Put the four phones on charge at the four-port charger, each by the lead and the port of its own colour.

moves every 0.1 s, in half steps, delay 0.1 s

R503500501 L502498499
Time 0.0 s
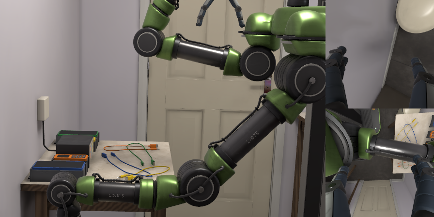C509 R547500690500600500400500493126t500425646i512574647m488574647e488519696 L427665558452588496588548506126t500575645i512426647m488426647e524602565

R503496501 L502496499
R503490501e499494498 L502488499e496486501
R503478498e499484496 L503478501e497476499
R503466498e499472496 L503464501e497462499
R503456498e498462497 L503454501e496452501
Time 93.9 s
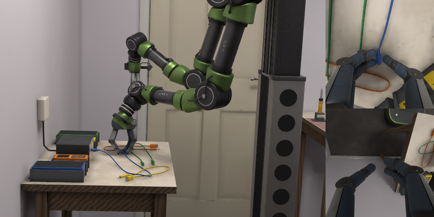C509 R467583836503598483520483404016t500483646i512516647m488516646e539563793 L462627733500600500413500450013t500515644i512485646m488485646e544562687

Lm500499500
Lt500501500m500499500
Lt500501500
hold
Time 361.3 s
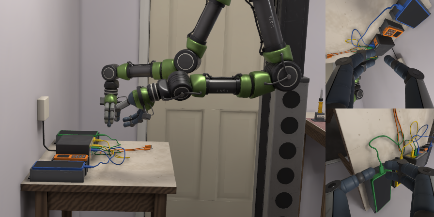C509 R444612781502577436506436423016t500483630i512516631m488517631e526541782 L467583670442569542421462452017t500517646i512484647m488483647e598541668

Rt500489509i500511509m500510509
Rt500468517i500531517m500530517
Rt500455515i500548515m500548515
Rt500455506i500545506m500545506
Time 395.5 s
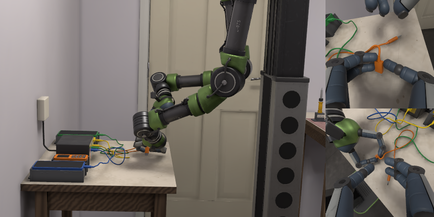C509 R492607748466576444422510561020t500481645i512518647m488518647e578546768 L486627737475553581595529510011t500515629i512488630m488485631e554547666

R503488500495500514500t500492500i500509500m500509500 L503488500496506505500
R502478503491498529500t500490500i500510500m500510500 L502474499493512510500
R503470508488490551500 L496450495486526518500
R502468513490482567500t500496500 L490432490482536526500
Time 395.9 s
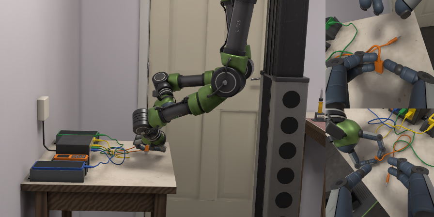C509 R492605749460570442421505561035t500473645i512525647m488525647e580546767 L486624737477554581594533505011t500515629i512488630m488485631e554547666

R501470522493478579500 L473428477478546531500
R498472528502476580500 L457438462478548534500
R491470541521472569500 L442456451478550534500
R485464553542468554500 L436474443476550535500
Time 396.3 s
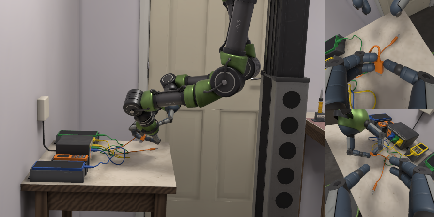C509 R491600752441546433419470550040t500471645i512528647m488528647e584544762 L482613733487561578584548477011t500515629i512488630m488485631e553547666

R480460564562468537500 L431486439476550535500
R479458573572468524500 L431494436476550535500
R478458575579470517500 L432496438476550535500
R477458577582470514500 L432496438476548535500
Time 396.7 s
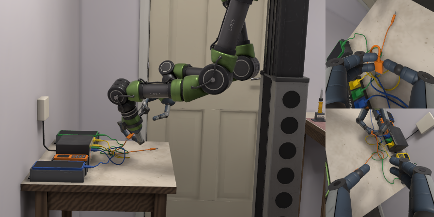C509 R488594764443556440422440518040t500471645i512528647m488528647e583544762 L470611723496569572562558447011t500515629i512488630m488485631e544546669

R475458578584470513500 L432496438474548536500
R475460578583470511500 L432498438474548536500
R476460579581468510500 L432506441474550536500
R476460579580466508500 L435516446476550535500
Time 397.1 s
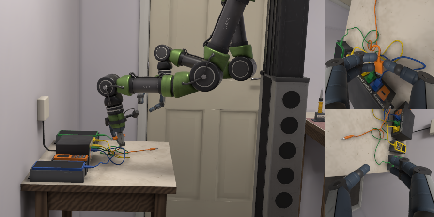C509 R483587777447576462427436473040t500471645i512528647m488528647e581545766 L458611712500579562531559425011t500515629i512488630m488485631e536544670

R476460582579462507500 L444532457476546532500
R474460583577458501500 L452544468480540530500
R474460586570452491500 L467548482485528521500
R470458588563446481500 L479544491492516513500
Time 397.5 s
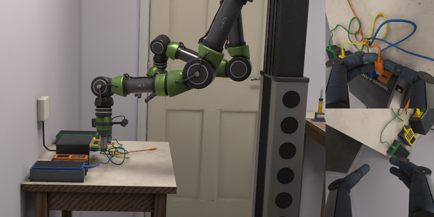C509 R479581792451586488441456432040t500471645i512528647m488528647e579546769 L448617704501586551499551414011t500515629i512488630m488485631e531542671

R472458590549440469500 L488532497
R470460591538434460500 L493522498
R470460588520432453500 L497512500
R471462586506430451500 L500504500
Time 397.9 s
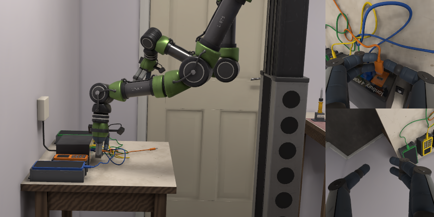C509 R474574808470595498466487407040t500471645i512528647m488528647e566548772 L446623704500587549493549413011t500515629i512488630m488485631e528540672

R472462584493430453500
R475464585483430460500
R480468574484438475500
R486472559487450489500
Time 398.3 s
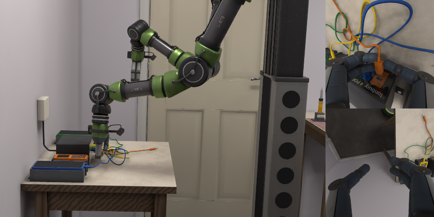C509 R469568822498599487503487401040t500471645i512528647m488528647e545547779 L446623704500587549493549413011t500515629i512488630m488485631e527540672

R495482534493468498500
R501490514
hold
R502498499501500502500
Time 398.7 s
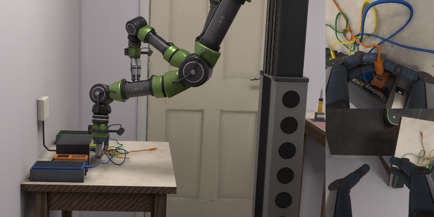C509 R468566828504598483521482404040t500471645i512528647m488528647e539545785 L446623704500587549493549413011t500515629i512488630m488485631e528540672

hold
hold
L494500499498500501500
R503498498 L490500500496498501500
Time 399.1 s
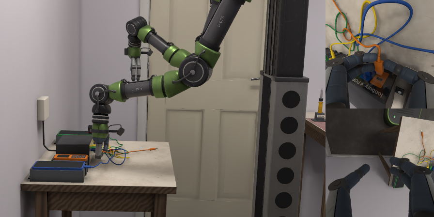C509 R468566828503598483520483404040t500471645i512528647m488528647e539545784 L446623704500587549493549413011t500515629i512488630m488485631e528540672

L486498498494498502500
L488500497494498502500
L490498497
hold
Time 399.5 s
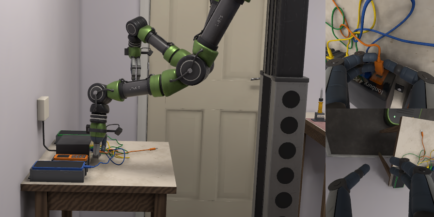C509 R468566828503599483520483404040t500471645i512528647m488528647e539545784 L443623704498588547493546412011t500515629i512488630m488485631e525539673

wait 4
L503500498
hold
hold
L499498498
L495498496499500498500
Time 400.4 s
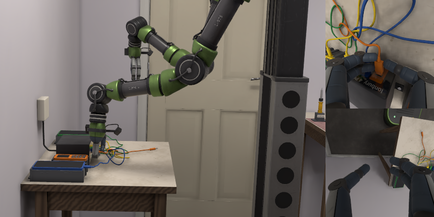C509 R468566828503599483520483404040t500471645i512528647m488528647e539545784 L443623704498589546493546411011t500515629i512488630m488485631e525539673

L490498497
L492498499
hold
hold
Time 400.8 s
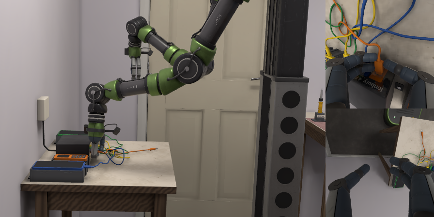C509 R468566828503599483520483404040t500471645i512528647m488528647e539545784 L442623703499589546494546411011t500515628i512488630m488485631e523538673

hold
L495496496t500494497i500503498m500506497
L493496498t500492496i500505498m500508497
L490496497
hold
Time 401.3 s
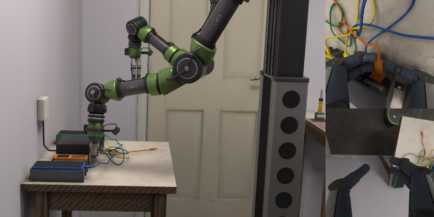C509 R468566828503599483520483404040t500471645i512528647m488528647e539545784 L441623703499589546494545411010t500514628i512488629m488485631e522538673

L492494499
L492496499
hold
hold
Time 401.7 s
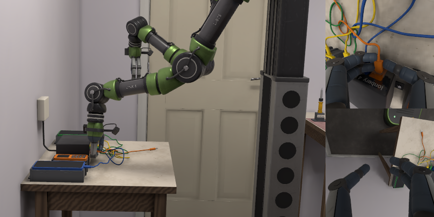C509 R468566828503599483520483404040t500471645i512528647m488528647e539545784 L441623703499589546494545411010t500513628i512488630m488485631e522537673

hold
L498498497
L500500497500500500500m500508496
L502500496t500496497i500502498m500506497
Lt500501500i500497500m500501499
